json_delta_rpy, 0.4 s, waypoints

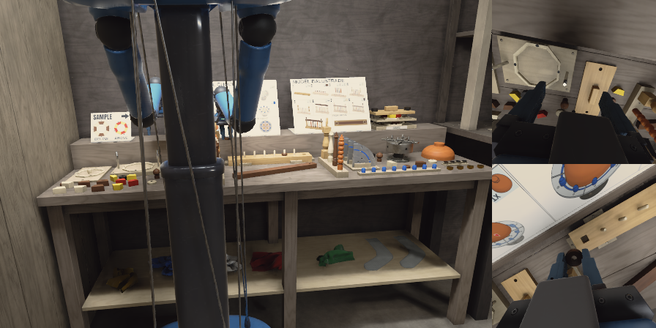R 616 -123 148, 27 -8 -96, -33 -95 -1, 28. L 606 201 186, 0 0 -100, 0 -100 0, 94. Base. Camera -1051 -72 478, 96 -8 -27, -9 -100 -3

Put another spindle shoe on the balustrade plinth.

{"right": {"position": {"x": -1.0, "y": -65.2, "z": -45.0}, "rotation": {"roll": -0.8, "pitch": -1.1, "yaw": 15.1}, "grip": 0.00}, "left": {"position": {"x": -0.1, "y": 0.2, "z": -0.3}}, "base": {"forward": 0.1, "left": 0.0, "turn_left": 0.0}}
